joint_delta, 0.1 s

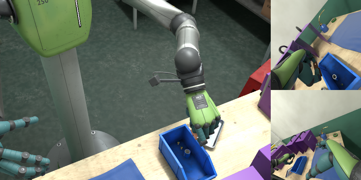R joints 34 20 23 113 61 -95 52, 548 -275 291, 21 89 -41, 97 -25 -4, 96, tips 15 -12 123, 21 106 124, 4 106 125, -13 107 122, -28 104 102. L joints 62 29 -55 88 41 -65 21, 689 101 128, 23 2 -97, -88 44 -20, 12, tips 17 -28 106, 18 -65 107, 6 -45 65, -10 -42 58, -22 -41 52. Camera 945 -321 794, -55 43 -71, 61 79 0

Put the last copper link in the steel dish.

L457571513569464545499488t500496499i501504499m500500500r500500500l500500500
